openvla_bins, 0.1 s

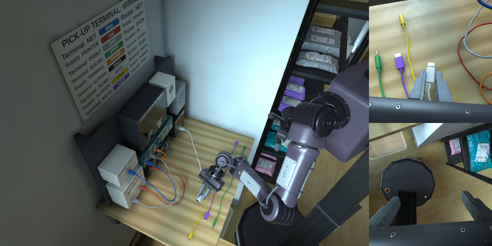R 507 91 1290, 13 60 79, 61 -67 41, 110. L 78 336 1141, -44 85 30, -69 -53 49, 15. Base. Camera 1110, 0 -69 -73

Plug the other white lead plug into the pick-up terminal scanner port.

128 128 128 128 128 128 255 132 124 128 127 137 139 0 128 128 128
